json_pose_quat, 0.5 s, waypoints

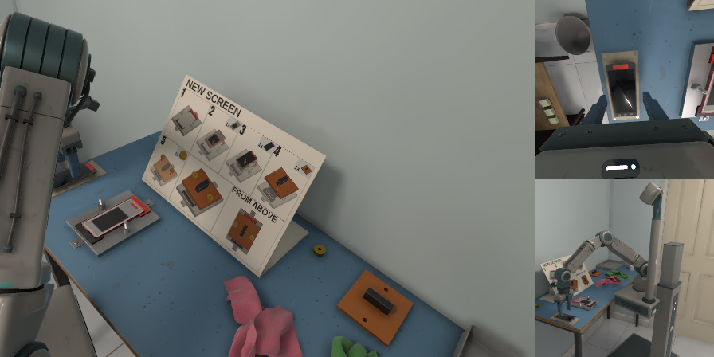R 248 570 51, 0 0 -100, 25 -97 0, 64. Camera 171 -240 673, 52 56 -64, 80 -57 15
{"arm": {"position": [0.248, 0.570, 0.051], "rotation": [0.001, 0.992, 0.124, 0.002], "gripper": 0.064}}

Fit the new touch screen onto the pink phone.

{"arm": {"position": [0.245, 0.573, 0.023], "rotation": [0.002, 0.993, 0.120, 0.001]}}
